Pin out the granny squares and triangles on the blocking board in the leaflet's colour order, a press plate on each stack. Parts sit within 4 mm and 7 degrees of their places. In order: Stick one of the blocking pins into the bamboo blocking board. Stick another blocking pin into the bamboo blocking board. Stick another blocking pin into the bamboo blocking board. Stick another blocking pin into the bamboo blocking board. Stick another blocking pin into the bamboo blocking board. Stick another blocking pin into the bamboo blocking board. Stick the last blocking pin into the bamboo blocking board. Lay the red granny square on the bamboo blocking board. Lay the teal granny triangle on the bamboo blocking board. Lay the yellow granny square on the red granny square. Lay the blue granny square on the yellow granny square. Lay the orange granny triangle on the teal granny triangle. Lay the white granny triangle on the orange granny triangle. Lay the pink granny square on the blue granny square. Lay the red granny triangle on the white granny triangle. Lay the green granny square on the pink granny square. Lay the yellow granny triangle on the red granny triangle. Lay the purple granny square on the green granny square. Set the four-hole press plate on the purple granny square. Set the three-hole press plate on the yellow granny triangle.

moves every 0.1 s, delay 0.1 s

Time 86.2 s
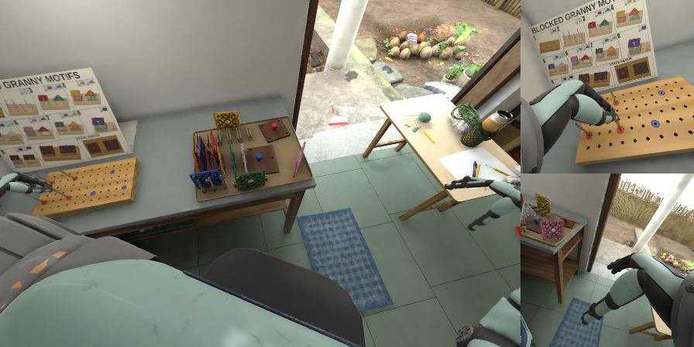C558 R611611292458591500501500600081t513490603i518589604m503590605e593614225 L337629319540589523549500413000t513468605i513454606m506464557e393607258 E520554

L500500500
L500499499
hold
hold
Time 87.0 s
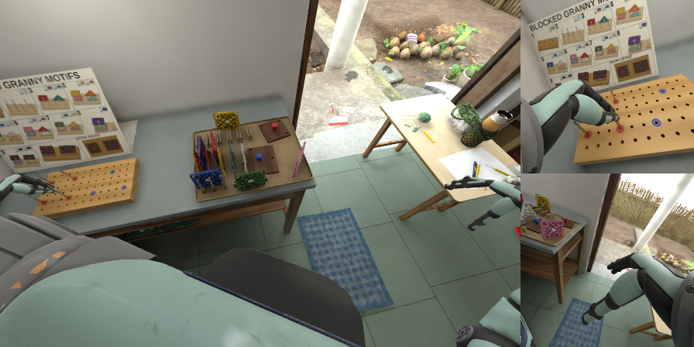C558 R611611292458591500501500600081t513490603i518589604m503590605e592614225 L336631319540589523549500413000t513468605i513454606m506464557e393607258 E520554

L500505499e503502505
L500503499e503501504
L500502500
L500501499
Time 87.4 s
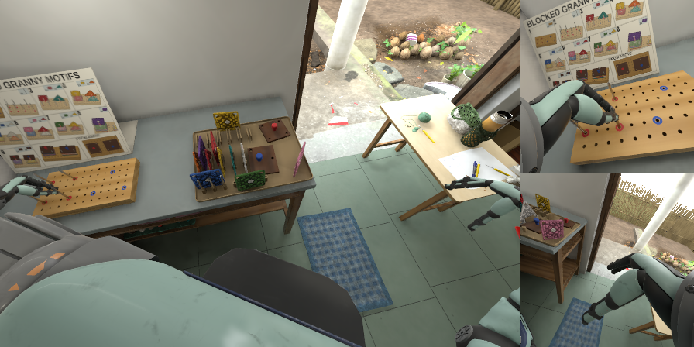C558 R611611293458591500501500600081t513490603i518589604m503590605e592614226 L336634319540589523549500413000t513468605i514454606m506464557e394607259 E520554

hold
hold
L500498500
hold
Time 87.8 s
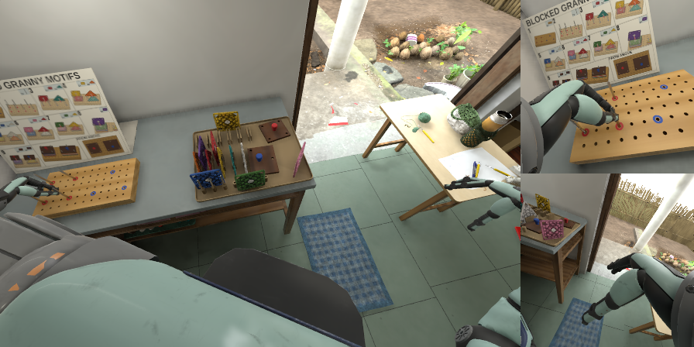C558 R611611293458591500501500600081t513490603i518589604m503590605e592614226 L336634319540589523549500413000t513468605i514455606m506464557e394607259 E520554

hold
Lt500496499i500503499
Lt500499500i500499500
Lt500501500
Lt500501500i499498501
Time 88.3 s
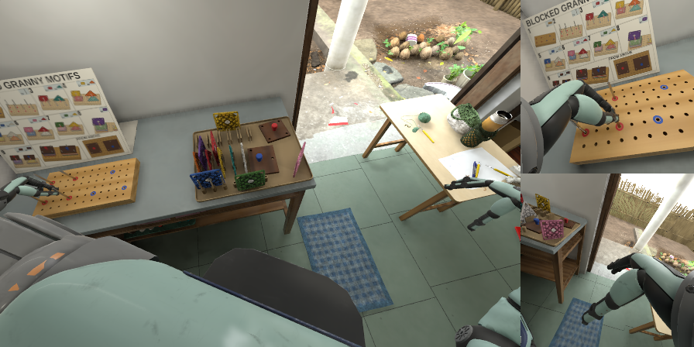C558 R611611293458591500501500600081t513490603i518589604m503590605e592614226 L336634319540589523549500413000t513470606i514455606m506464557e394607259 E520554

Lt500501499i499497500
Lt500502499i499495500
Lt500507499i499492500m500500502
Lt500505499i499494499m500501503
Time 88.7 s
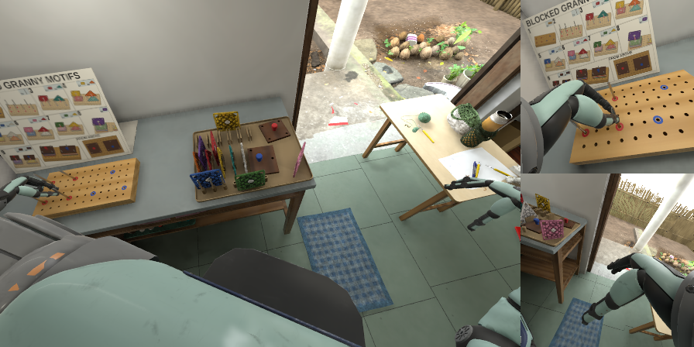C558 R611611293458591500501500600081t513490603i518589604m503590605e592614226 L336634319540589523549500413003t513473605i513450606m506464558e394607259 E520554

Lt500502499
Lt500499500m500500502
L500496499m500500502
L499493498t500499500
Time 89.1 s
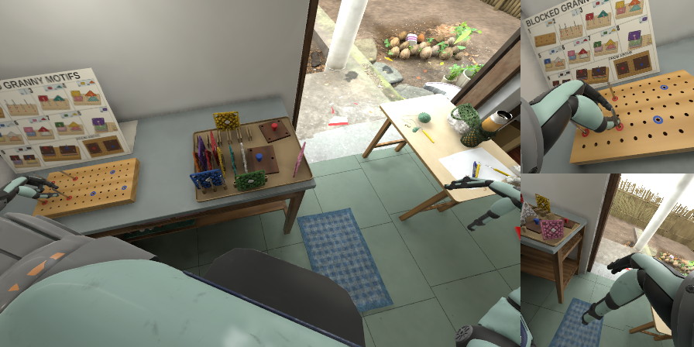C558 R611611293458591500501500600081t513490603i518589604m503590605e592614225 L336634319540589523549500413007t513475605i513447605m506464561e394607259 E520554

L498489498m499499501
L498485497i500501500
L499481497500501501500m500499501
L500479499499503502500
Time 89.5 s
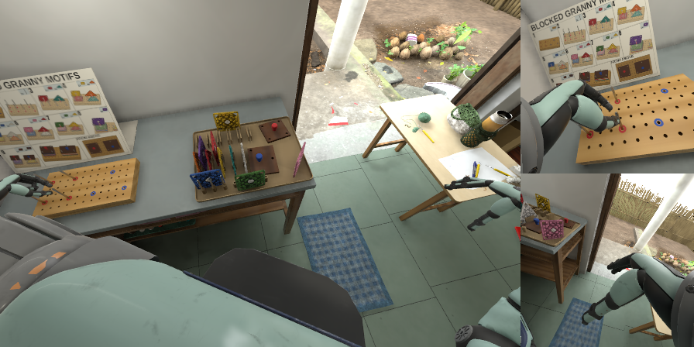C558 R611611293458591500501500600081t513490603i518589604m503590605e592614225 L335629319539589523549500413006t513474604i513447605m505463562e392606259 E520554

L507479500498507504500
L518480501497514507500
L529482502497520508500e501502496
L540484502497523509500e504505494
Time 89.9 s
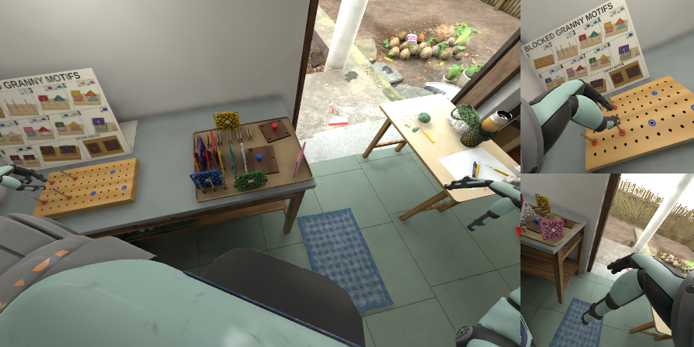C558 R611611293458591500501500600081t513490603i518589604m503590605e593614225 L342620319533594512531501405006t513474604i513448605m506463563e391605256 E520554

L547486502497525510500e506506489
L550489502498525509500e505505488
L552492503499525508500e506505489
L553494502499525507500e505504490
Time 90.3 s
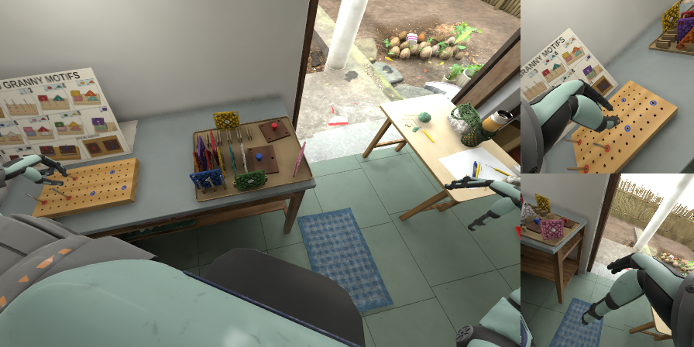C558 R611611292458591500501500600081t513490603i518589604m503590605e592614225 L360616320521598499499500400006t513474604i513448605m506463563e393607252 E520554

L554495502500525506500e505503492
L554496502501526506500e505503495
L555498502501526505500e505504497
L555499502501525505500e505504500
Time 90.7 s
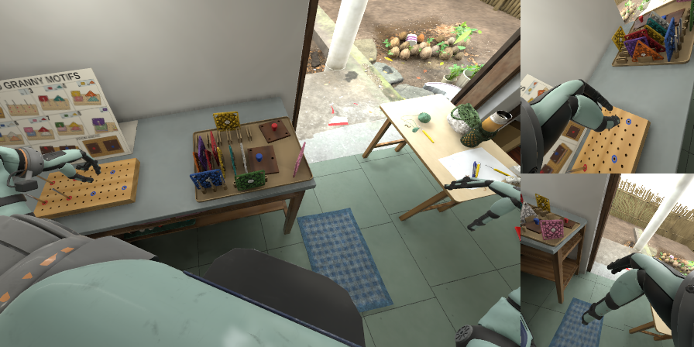C558 R611611293458591500501500600081t513490603i518589604m503590605e592614226 L387615321506600494457497410006t513474604i513448605m506463563e396610249 E520554

L554499502502525504500e506505503
L554500502503525503500e508506506
L554502501504525503500e511508508
L553503501505525503500e513509510
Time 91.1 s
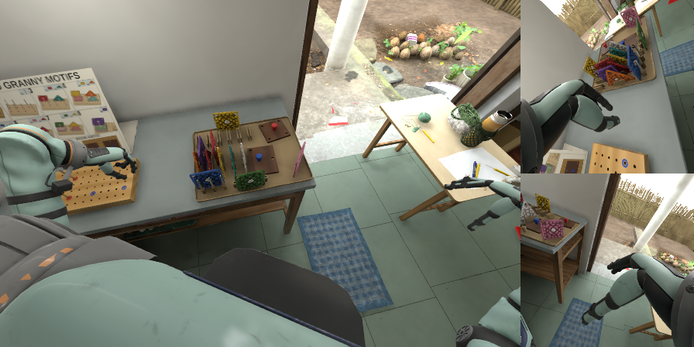C558 R611611293458591500501500600081t513490603i518589604m503590605e592614225 L407615322497600497430496428006t513474604i513448605m506463563e399612250 E520554

L553504502505526502500e515509512
L552505502506526501500e519510514
L549508501506526501500e523512513
L546510501507526500500e526512512
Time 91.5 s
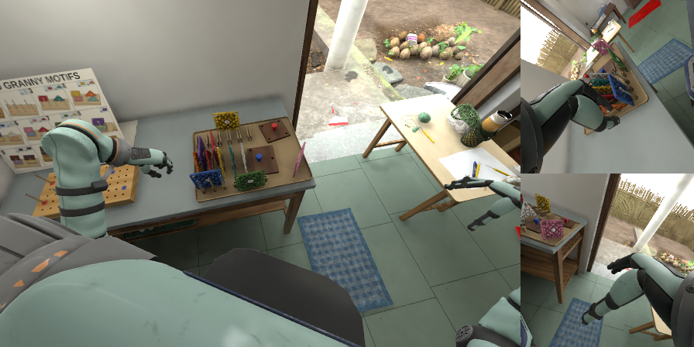C558 R611611293458591500501500600081t513490603i518589604m503590605e592614225 L433619323494599508407497465006t513474604i513448605m506463563e408617256 E520554

L538511501507525499500e527511508
L528513501507521499500e519508503
L517514501506516499500e512505499
L508514501503510499500
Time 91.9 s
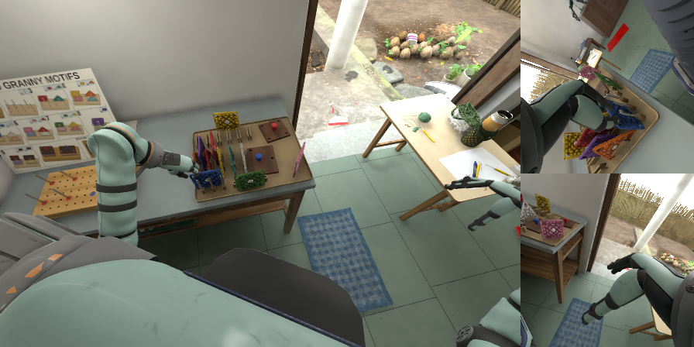C558 R611611292457590500501500600081t513490603i518589604m503590605e592614225 L445624324498598519400499494006t513474604i513448605m506463563e416620258 E520554

L502510500502505500500
L500504500
L500500500
hold
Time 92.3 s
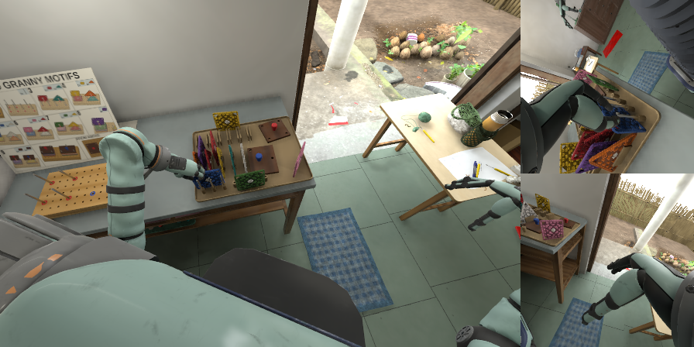C558 R611611292457591500501500600081t513490603i518589604m503590605e592614225 L447628325499598521400499501006t513474604i513448605m506463563e420622257 E520554

L499499499
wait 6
L499499499
hold
hold
L499505499500500499500
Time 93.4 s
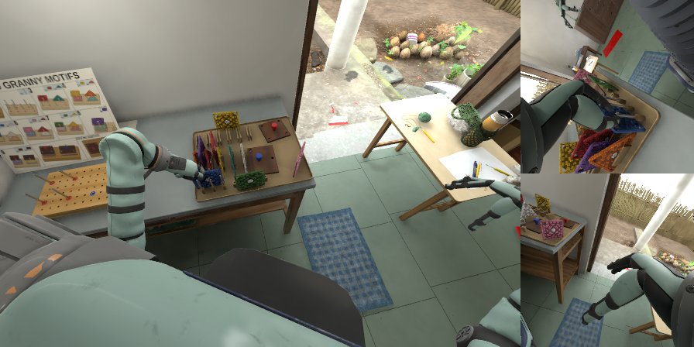C558 R611611292457591500501500600081t513490603i518589604m503590605e592614225 L447628324499598521400499500006t513474604i513448605m506463563e420622257 E520554

L499511499e506501495
L500512500e503501495
L500511500e502501496
L499508500e501500497
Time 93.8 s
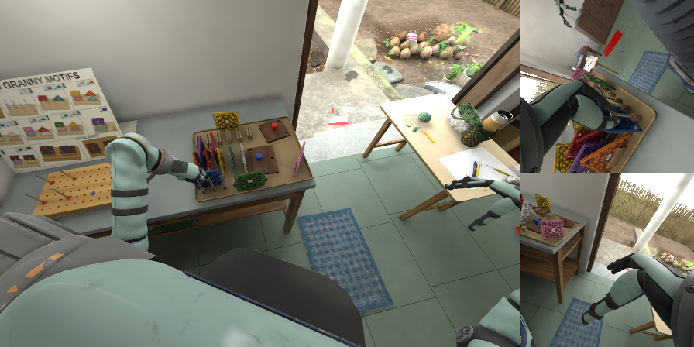C558 R611611292457590500501500600081t513490603i518589604m503590605e592614225 L447634325500598521400500500006t513474604i513448605m506463563e421622254 E520554

L499505500e498499498
L500502499500500500500e496498499
Le494498499
hold
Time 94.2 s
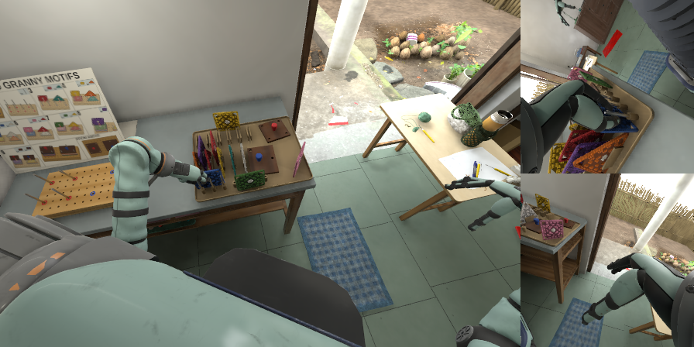C558 R611611292457591500501500600081t513490603i518589604m503590605e592614225 L447636325500598521400500500006t513474604i513448605m506463563e420622254 E520554

hold
hold
Lt500495500i500504500
hold
Li500504500
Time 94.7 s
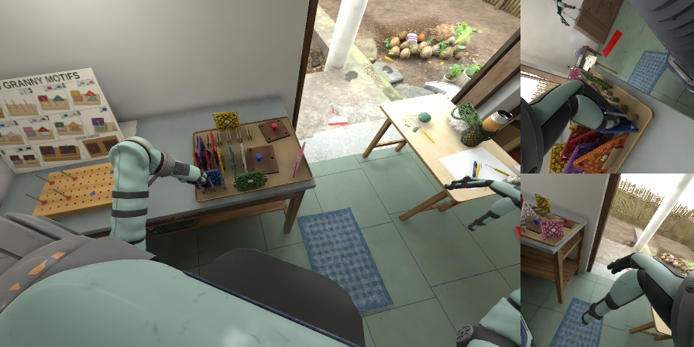C558 R611611292457590500501500600081t513490603i518589604m503590605e592614225 L447636325500598521400500500002t513471604i513450605m506463563e419622253 E520554

Lt500495500i501505500
Lt500496500
Lt500496500i501505500
L500499500t500497499i500503499m500500499
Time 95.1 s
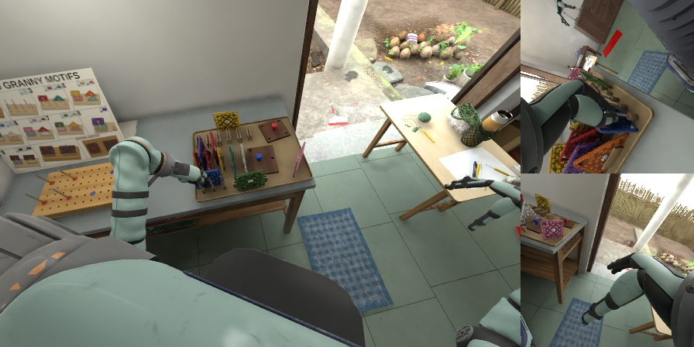C558 R611611292457591500501500600081t513490603i518589604m503590605e592614225 L447636325500598521400500500000t513468605i514453606m506463563e419622254 E520554

Lt501496498i501505498m500500497
L500495499t501493498i501507498
L500488499m500500497
L499478499m500500497
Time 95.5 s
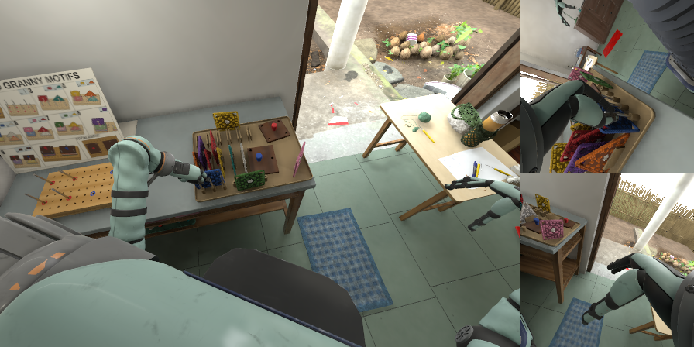C558 R611611292457590500501500600081t513490603i518589604m503590605e592614225 L447633325500598521400500500000t513468605i514454606m506463560e417621254 E520554

L499468499e475489515
L499459500e470484521
L498450500500499499500e463477526
L485453502500495499500e462473522
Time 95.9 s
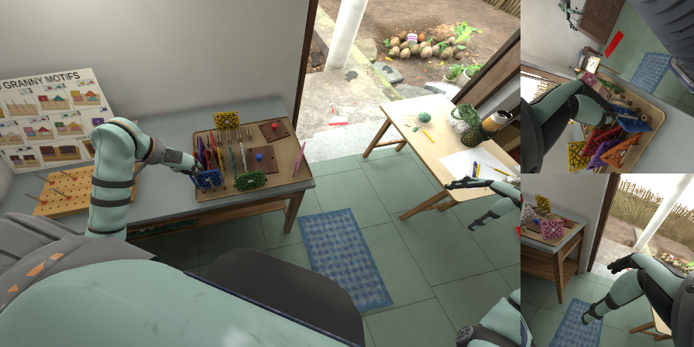C558 R611611292457591500501500600081t513490603i518589604m503590605e592614225 L447616325500598521400500500000t513468605i514454606m506463557e404614263 E520554

L465464507500491500500e466475509
L451476510500489500500e474479499
L445485511500489499500e481484493
L442491512500490500500e486488493
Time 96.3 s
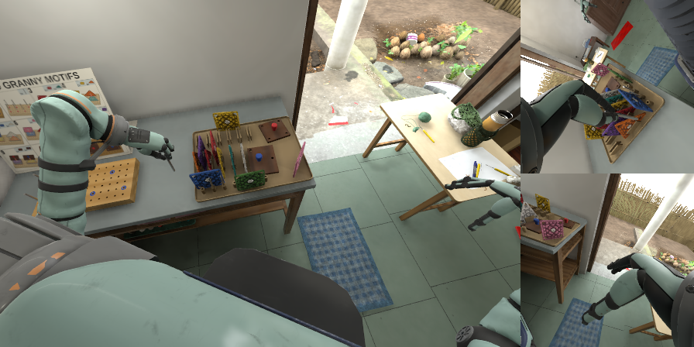C558 R611611292457590500501500600081t513490603i518589604m503590605e592614225 L427604329497598520401501485000t513468605i514454606m506463557e391604264 E520554

L441496513500490501500e489490496
L441499513500490501500e491492498
L441501512500489501500e493493501
L441503511500489501500e495494504
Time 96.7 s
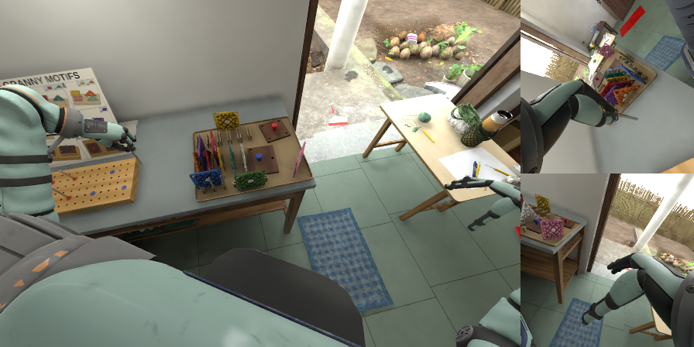C558 R611611292457591500501500600081t513490603i518589604m503590605e592614225 L405604335495598519404501472000t513468605i514454606m506463557e388601263 E520554

L442505511501490501500e497495508
L443509511501490502500e500496512
L445512511500489502500e502497516
L452516509500489501500e505499517
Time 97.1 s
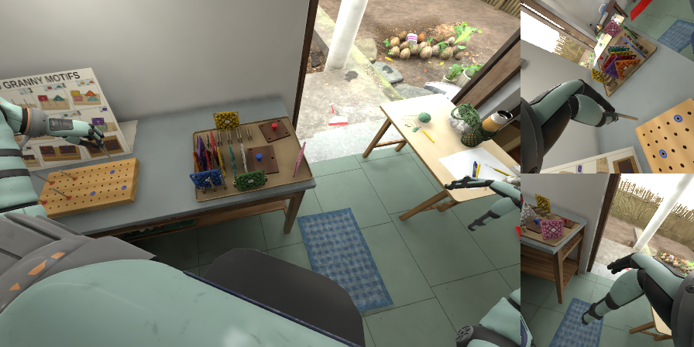C558 R611611292458591500501500600081t513490603i518589604m503590605e592614225 L379607341492598519410501457000t513468605i514454606m506463557e386598267 E520554

L463519507500491501500e508503516
L476519504500493502500
L489518500500495502500
L497513499
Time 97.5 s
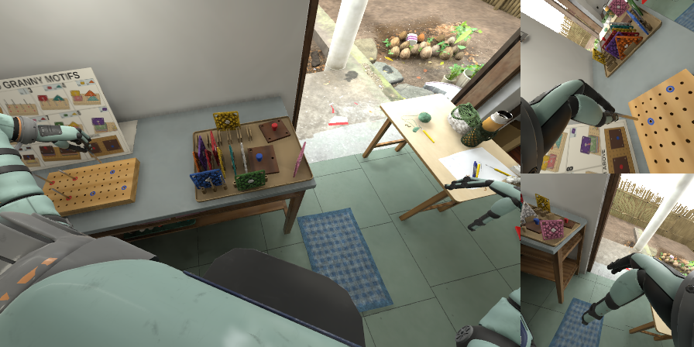C558 R611611292458591500501500600081t513490603i518589604m503590605e593614225 L365616344490598517415501447000t513468605i514454606m506463557e389598273 E520554

hold
L500501498
hold
L501499499
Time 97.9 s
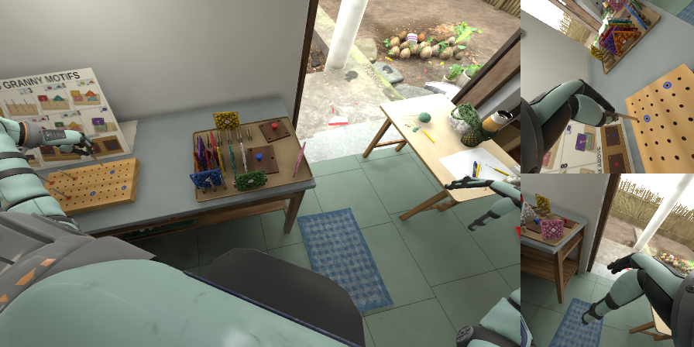C558 R611611292458591500501500600081t513490603i518589604m503590605e592614225 L365619344489598517416500446000t513468605i514454606m506463557e390600274 E520554

hold
hold
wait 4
L501497499
hold
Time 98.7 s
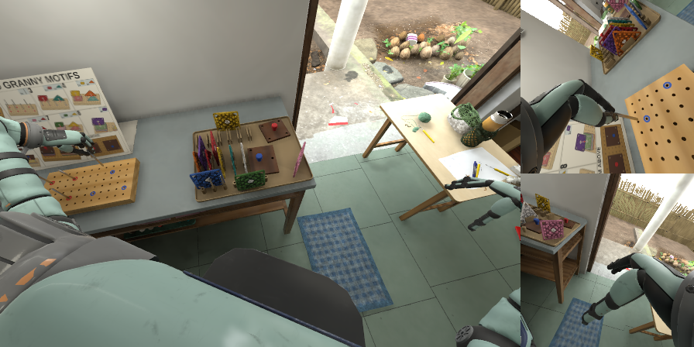C558 R611611292458591500501500600081t513490603i518589604m503590605e592614225 L365618344489598517416500446000t513468605i514454606m506463557e390600274 E520554

hold
hold
L502511497
L503522497
L502519498
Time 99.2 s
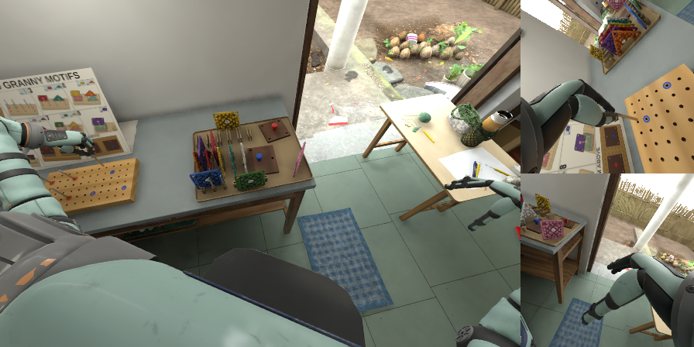C558 R611611292458591500501500600081t513490603i518589604m503590605e592614225 L365622343489598517416500446000t513468605i514454606m506463557e393603273 E520554

L501512499e508506504
L501508500
L501505501
L500503501
